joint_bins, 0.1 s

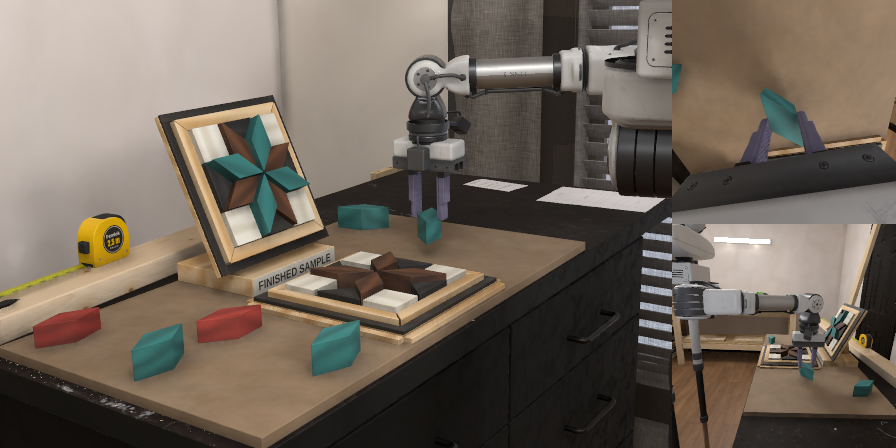R joints 79 99 -89 105 -82 89 -66, 681 -213 86, 0 -1 -100, -100 -5 0, 37. Torso joints 690. Base. Camera -95 1076 460, 58 -77 -25, -80 -59 -4

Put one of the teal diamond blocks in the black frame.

127 130 132 139 131 129 128 68 128 128 128 128
